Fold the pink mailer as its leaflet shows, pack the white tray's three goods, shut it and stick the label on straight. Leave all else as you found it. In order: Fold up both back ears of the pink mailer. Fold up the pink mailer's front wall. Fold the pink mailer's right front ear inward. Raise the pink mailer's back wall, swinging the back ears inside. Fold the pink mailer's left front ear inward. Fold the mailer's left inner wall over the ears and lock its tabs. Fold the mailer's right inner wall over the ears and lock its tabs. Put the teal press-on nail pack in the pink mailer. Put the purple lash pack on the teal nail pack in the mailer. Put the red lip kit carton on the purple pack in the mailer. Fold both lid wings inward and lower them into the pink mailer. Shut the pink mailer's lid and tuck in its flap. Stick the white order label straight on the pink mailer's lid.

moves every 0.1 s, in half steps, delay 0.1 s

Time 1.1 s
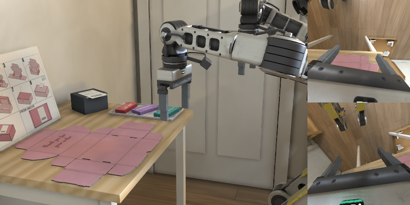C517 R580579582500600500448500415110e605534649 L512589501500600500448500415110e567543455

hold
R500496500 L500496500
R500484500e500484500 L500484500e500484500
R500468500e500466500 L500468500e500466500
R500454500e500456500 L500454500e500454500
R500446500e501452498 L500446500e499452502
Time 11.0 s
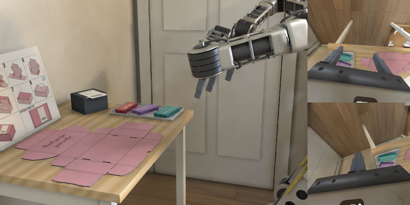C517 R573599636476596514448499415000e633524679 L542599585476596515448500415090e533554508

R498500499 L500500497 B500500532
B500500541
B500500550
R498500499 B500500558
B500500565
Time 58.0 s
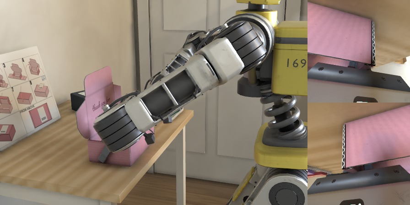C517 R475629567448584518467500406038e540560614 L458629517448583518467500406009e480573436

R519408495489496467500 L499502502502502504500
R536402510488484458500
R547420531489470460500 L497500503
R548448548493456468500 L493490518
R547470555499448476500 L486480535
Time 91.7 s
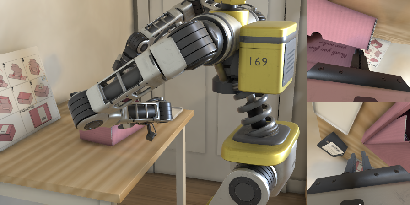C517 R456601609456588519537536415018e539522626 L457610555415525547453504412002e457577477

R431558421505486481500
R441564414503492487500e414548420
R461566441e441542437
R477562481e472546468
R492542504e491530489
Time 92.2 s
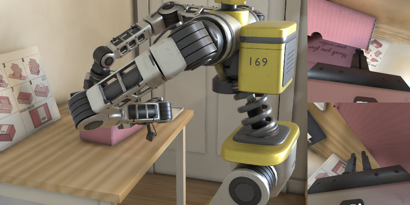C517 R438615590469593518553532421018e514532606 L457610554415525547453504412002e457577477

R499520504e495512496
Re498500499
hold
hold
R503502503502500501507 L500498500503500503516
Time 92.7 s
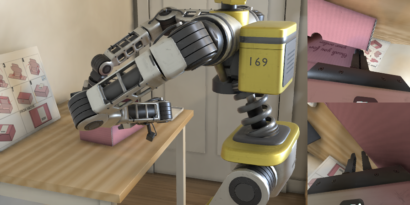C517 R437621591469594518552532421018e513536605 L457610554415526546453504412002e457577476

hold
hold
R502504501 L500500500
hold
Le493482515
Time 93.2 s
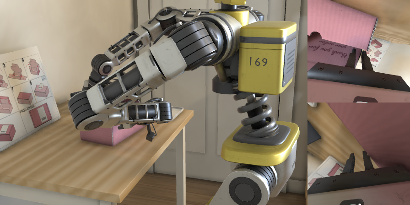C517 R437620591469593518552532421025e513535605 L457610555415524547453505412018e457577477

Le483460533
Le481448544
Le484444547
Le491446548
L500500500498500499500e496446549
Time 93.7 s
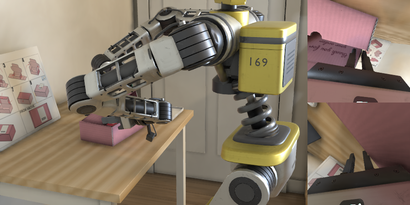C517 R437620591469593518552532421025e513536605 L457610555415524547453505412018e454567485

L504500498e500448550
L523492485500502500500e503462539
L542482475498502499500e505484522
L551476480492502494500e504496511
L553474490489502488500
